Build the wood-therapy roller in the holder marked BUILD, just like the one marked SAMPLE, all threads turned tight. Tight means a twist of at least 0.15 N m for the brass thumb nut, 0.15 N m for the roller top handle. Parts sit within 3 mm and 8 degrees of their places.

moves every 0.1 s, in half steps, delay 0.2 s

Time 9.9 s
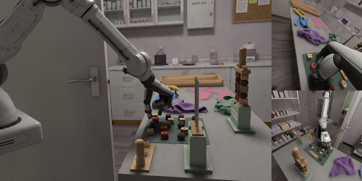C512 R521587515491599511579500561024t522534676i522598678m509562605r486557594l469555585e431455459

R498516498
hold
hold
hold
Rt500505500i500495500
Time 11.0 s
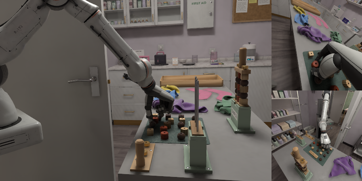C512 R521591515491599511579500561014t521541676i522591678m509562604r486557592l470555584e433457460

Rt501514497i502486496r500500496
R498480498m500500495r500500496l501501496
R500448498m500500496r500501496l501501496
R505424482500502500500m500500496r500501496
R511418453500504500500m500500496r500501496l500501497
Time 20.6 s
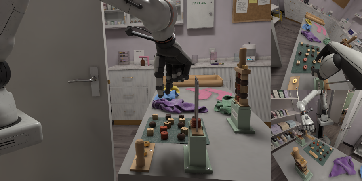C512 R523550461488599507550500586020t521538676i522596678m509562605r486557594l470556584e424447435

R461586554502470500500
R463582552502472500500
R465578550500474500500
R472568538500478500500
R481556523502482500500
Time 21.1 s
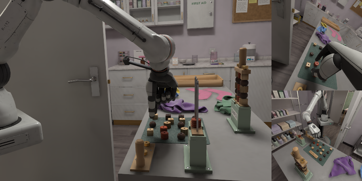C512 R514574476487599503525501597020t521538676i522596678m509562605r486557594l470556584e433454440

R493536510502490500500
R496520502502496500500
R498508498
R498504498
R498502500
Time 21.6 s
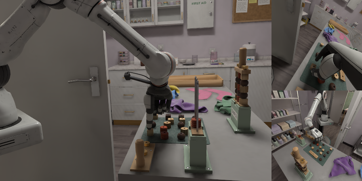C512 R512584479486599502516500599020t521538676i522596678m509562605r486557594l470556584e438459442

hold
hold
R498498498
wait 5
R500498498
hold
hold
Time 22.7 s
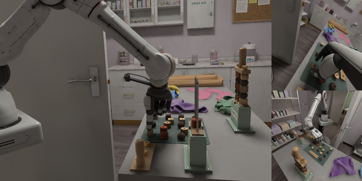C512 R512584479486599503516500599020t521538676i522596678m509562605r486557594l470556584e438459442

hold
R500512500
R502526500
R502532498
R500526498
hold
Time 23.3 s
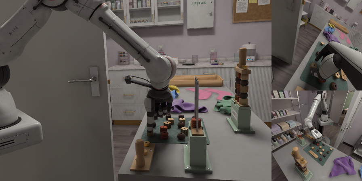C512 R513588479486599502516500599020t521538676i522596678m509562605r486557594l470556584e441462442

R496502500
hold
hold
Rt501501501i500497500
Rt500507501i500491500
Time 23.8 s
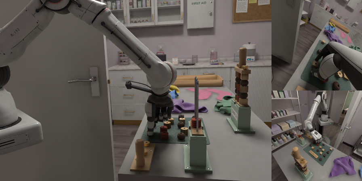C512 R513591479486599503516500599020t521538676i522596678m509562605r486557594l470556584e442463442

Rt500511500i500489500
Rt500504499i500496499r500500499
Rt501508498i501492498m500500497r500500497l501500498
Rt501512496i502487496m500499495r500500496l501501496
R498492500t502515496i502486496m500500495r500500496
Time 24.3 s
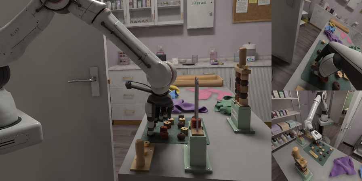C512 R513591479486599503516500599010t521544676i522588678m509562605r486557593l470556584e442463442

R498466500m500500495r500500496l501501496
R498434500500502500500m500500496r500500496l501501497
R498408498500510500500m500500496r500501496l500501497
R500394498498522500500m500500496r500501496l500501497
R503392490498526500500m500500496r500501496l500501497
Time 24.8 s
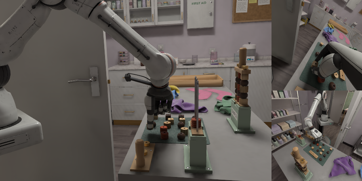C512 R513579479487599503520500598008t521545676i522587678m509562597r486557587l470558578e436457441

R509396479500526500500m500500496r500501496l500501497
R518406463500526502500m500500496r500501496l500501497
R525412447500526502500
R532422434500526502500m500501497r499502498
R534426430500526500500
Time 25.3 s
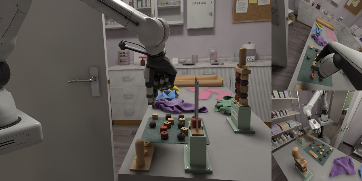C512 R517552471488599506544500590008t521545676i522587678m509562591r486558581l469559573e421445438

R536428428500526500500
R536430428500526500500m500501499r500502499
R536430426498526500500
R534430428498526500500
R536428428498528500500
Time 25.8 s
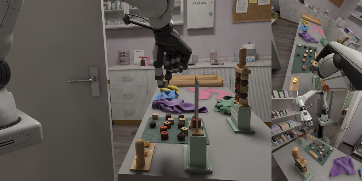C512 R527532451489599510565500576009t521545676i522587678m509564589r486561580l469559573e418444433

R536434426498528500500
R540446420498526498500
R541460414498526498500
R541478414500526500500
R540494418500524500500
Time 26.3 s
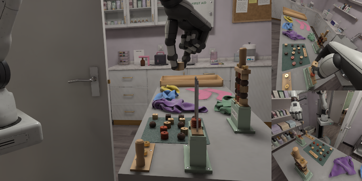C512 R537516429492599512582500557009t521545676i522587678m509564589r486561580l469559573e419445427

R531514438498520498500
R518526463498516498500
R505526486498508498500
R500520498
R498512502498500498500
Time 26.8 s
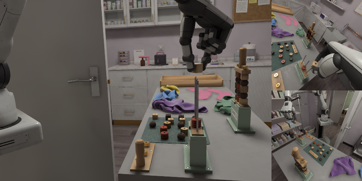C512 R545519414493599513591500542009t521545676i522587678m509564589r486561580l469559573e424449422

R498508502
hold
hold
hold
hold
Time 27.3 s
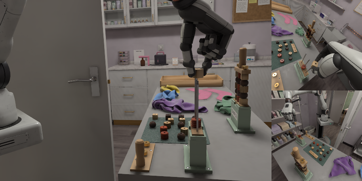C512 R545522414494599512591500542009t521545676i522587678m509564589r486561580l469559573e424449422

hold
R498500500
R498504498
R500508496
R500508498
R498506500
R498506500
R498508500
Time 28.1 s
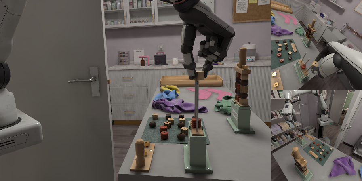C512 R545524414494599512591500542009t521545676i522587678m509564589r486561580l469559573e425450422

R498508500
R496506500
hold
hold
hold
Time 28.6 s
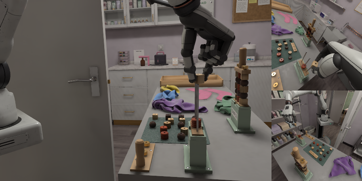C512 R545526414494599513591500542009t522545676i522587678m509564589r486561580l469559573e425450422

R498524500
R498552500
R498574502
R496578502
R496578500
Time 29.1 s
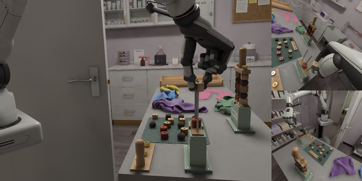C512 R545536414494599513591500542009t522545676i522587678m509564589r486561580l469559573e426451421

R496572500
R496560500
R496544500
R498530500
R498518500
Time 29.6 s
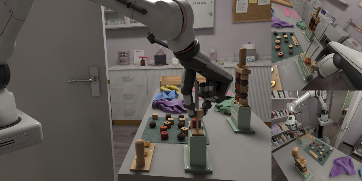C512 R545554414494599513591500542009t522545676i522587678m509564589r486561580l469559573e430455420

R498508500
hold
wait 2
R496500502t500507498i501493498
R496502502t500499500i500499500
Ri500501500
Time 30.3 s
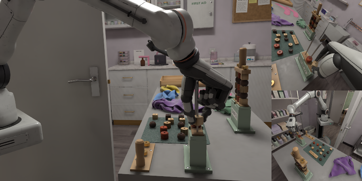C512 R545557414494599512591500542009t522545676i522587678m509564589r486561580l469559573e431455420

R498494500t500499500i500502500
R498466500t500498500i500502500
R500434500t500497500i499502500
R500406500t500495500i499505500m500498506r500497504l501498503
R498396500m500499506r500496505l501497505
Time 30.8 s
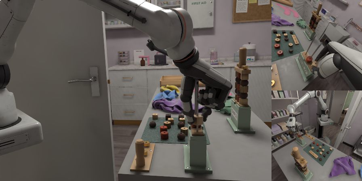C512 R545553414494599513591500542014t521542676i522590678m509564589r486561580l469559573e429454420

R498392500i500504500m499498511r500497509l501497508
R498394504m499500507r500499506l500499505
R495406518500494502500m499501506
R490424541500486502500m500500503r500500503l500500502
R484456571500482500500m500500503r500500503l501499503
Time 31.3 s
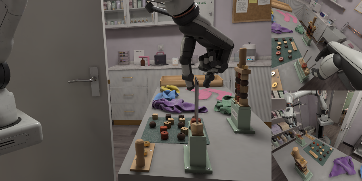C512 R545526414494599512591500543020t521538676i521596678m509562600r486557589l469556580e424449422

R479486593500480500500m500500503r500500503l501499503
R476502606502480502500m500500503r500500503l501500502
R476508604502482502500m500500503l500500502
R476518602500482500500
R476528602500480500500
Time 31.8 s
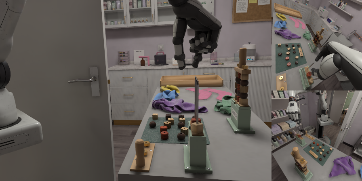C512 R541518437492599511582500557020t521538676i522596678m509562604r486557593l470555584e421446430

R477540597502480500500
R479548591502482500500
R479556587502482500500
R479558583502482500500
R479562583502482500500
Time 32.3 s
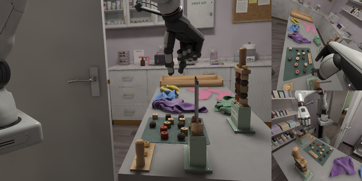C512 R536529463490599509570501571020t521538676i522596678m509562605r486557594l469555585e422446438

R481562583502482500500
R481562583502480498500
R479562583502480498500
R479560583502482500500
R480560581502484500500
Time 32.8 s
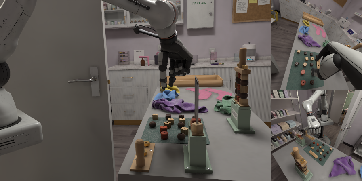C512 R531546486488599507556501583020t521538676i522596678m509562605r486557594l469555585e428450445

R481562583502482498500
R478560581502482498500
R479560583502482500500
R481560583502482500500
R482558581502482498500
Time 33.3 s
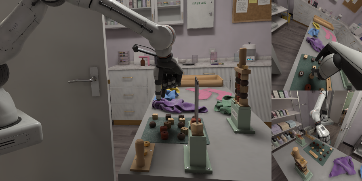C512 R526564509487599505540501591020t521538676i522596678m509562605r486557594l469555585e435458455

R484554571502484498500
R487550553502486500500
R492544533502490500500
R497532514502494498500
R498518502
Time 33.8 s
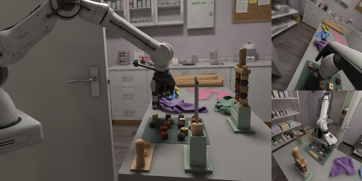C512 R522579528486599502525501597020t521538676i522596678m509562605r486557594l469555585e442469464

R498508498
R500504498
hold
R500500500
hold
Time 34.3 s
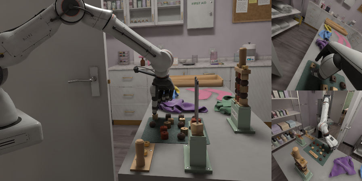C512 R522584529487599503524500597020t521538676i522596678m509562605r486557594l469555585e443470464

hold
R498498498
hold
R498500498
R498512500
R496526500
R496532500
R498526500
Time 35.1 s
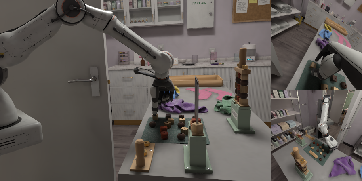C512 R522587529487599503524500597020t521538676i522596678m509562605r486557594l469555585e444472465

R500512500
R498502498
R498498498
hold
Rt500502501i500497500
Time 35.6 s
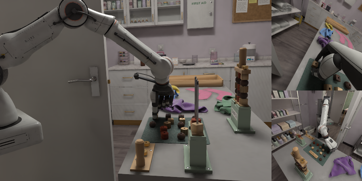C512 R522591529487599503524500597020t521538676i522596678m509562605r486557594l469555585e445473465

Rt500507500i500491500
Rt500504500i500494500
Rt500505499i500494499m500500499r500500499l501501499
Rt500501500i500497500m500501500r500500501l501500500
Rt500503500i500495500
Rt501503499i501495499r500500499l500500499
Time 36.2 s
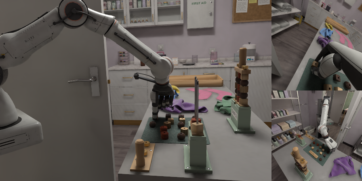C512 R522591529487599503524500597011t521543676i522589678m509562605r486557593l470556584e445473465

Rt501509498i501491497m500500496r500500496l500500496
R498494498t501514496i502487495l501500496
R498466498500502500500m500500495r500500496l501501496
R502434492500506500500t501516496i502487496m500500496r500500496l501501496
R510416465500514500500m500500496r500500496
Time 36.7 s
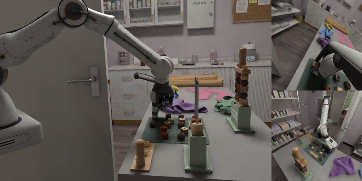C512 R522588529486599503524500597009t521544676i522586677m509563601r486557590l470556581e444472465

R517418437500520500500m500500496r500501496l501501497
R520422425500522500500t501514496m500500496r499501496l500501497
R520422423500520502500i502486496m500500496r499501496l500501497
R520422425500520502500m500500496r499501496l500501497
R522424425498522500500m500500496l500501497
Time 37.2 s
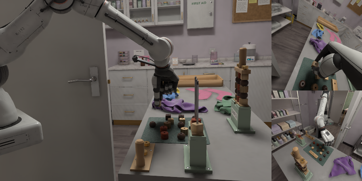C512 R526566514488599506541499591009t521545676i522586678m509563595r486558583l470558575e435458455

R522422423498522500500m500500496r500502498l500501498
R520422423498520502500
R520424425498520502500m500501498r500502499l500501499
R520422425498520500500
R520422425498520500500
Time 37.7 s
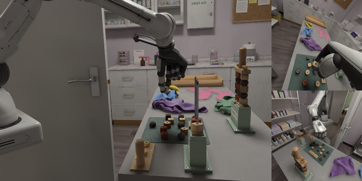C512 R532546493489599509559500581009t521545676i522586678m510564590r486560580l469559572e427450446

R520422425498522500500
R522422423498522500500
R522424421500520500500
R523432417500520500500
R523444411498522500500
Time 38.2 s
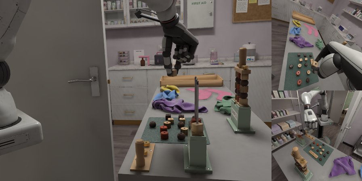C512 R538525472491599511574499567009t521545676i522586678m510564589r486560580l469560572e421445440

R525460404498522500500
R527474400498520500500
R526488398500520500500
R525500408500520500500
R518514429498518500500
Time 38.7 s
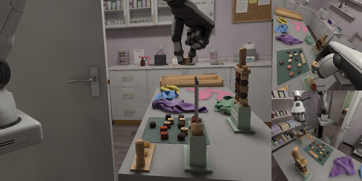C512 R545515446493599513586499551009t521545676i522586678m510564589r486560580l469560572e422446432

R510524455498512500500
R503524482498506500500
R500518496
R498510502
R496506502498500498500
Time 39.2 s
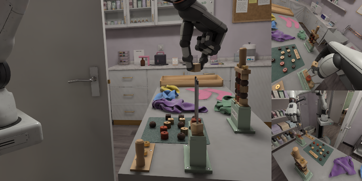C512 R548521434493599513591500542009t521545676i522586678m510564589r486560580l469560572e424448429

R496502502
hold
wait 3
R496498502
hold
hold
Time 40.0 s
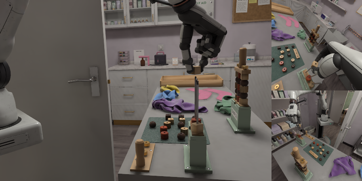C512 R548522435494599512591500542009t521545676i522586678m510564589r486560580l469560572e424448429

hold
R498500500
R500502498
R500506498
R498506498
R498506500
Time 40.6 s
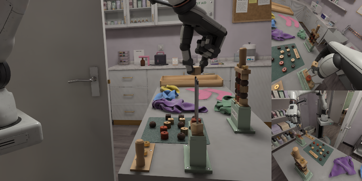C512 R549523434494599512591500542009t521545676i522586678m510564589r486560580l469560572e424448429

R498506500
R496508500
R496506500
R498504500
hold
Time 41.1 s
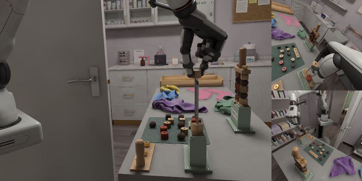C512 R548525434494599512591500542009t521545676i522586678m510564589r486560580l469560572e424448429

hold
hold
R496522500
R496550500
R496574500
R496580502
